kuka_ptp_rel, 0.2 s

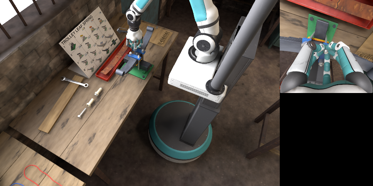R joints 4 23 125 1 32 125, 485 -24 1016, 0 0 -100, -63 -78 0, 11, tips 0 -14 144, 11 -5 144, 9 8 144, -6 13 145, -14 -6 145. Torso joints 812. Base. Camera 34 795 1923, 24 -47 -85, -89 -45 0

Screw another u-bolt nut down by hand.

GRIP(0.2)
SET_thumb({thumb_x -1.0, thumb_y -8.6, thumb_z 5.6})
SET_index({index_x 8.4, index_y -8.6, index_z 8.9})
SET_middle({middle_x 11.7, middle_y 4.8, middle_z 9.9})
SET_ring({ring_x -0.3, ring_y 16.7, ring_z 11.3})
SET_little({little_x -14.9, little_y -5.1, little_z 11.2})
